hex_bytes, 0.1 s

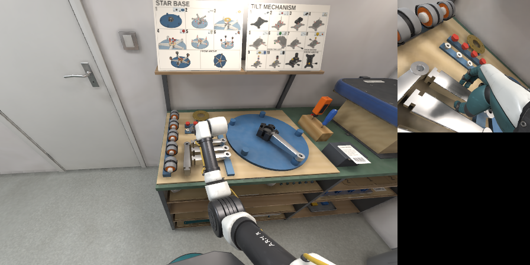R 60 553 538, 0 100 0, -11 -1 99, 39, tips 15 20 124, 24 73 125, 6 74 126, -10 40 66, -22 39 60. Base. Head -13 35. Camera 608, 2 67 74, 100 -3 0

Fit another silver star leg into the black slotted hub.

807802815800800800990800800800800800800800800800800800800800800800800800800800800
